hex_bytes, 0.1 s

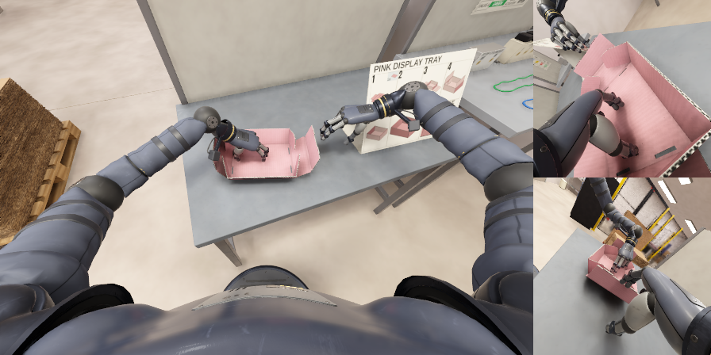R 232 446 449, -36 93 0, -93 -36 -3, 80, tips 15 -1 125, 24 94 126, 6 94 125, -10 41 66, -21 39 59. L -59 536 438, 1 99 16, -100 1 -4, 79, tips 15 0 125, 23 -94 126, 7 -94 125, -9 -40 66, -21 -39 60. Base. Camera 554, 0 84 55, 100 0 0

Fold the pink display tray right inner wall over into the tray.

8027EF8698008008002BF8008008008008008008008008008008008008008008008008008008008008002C9800800800800800800800800800800800800800800800800800800
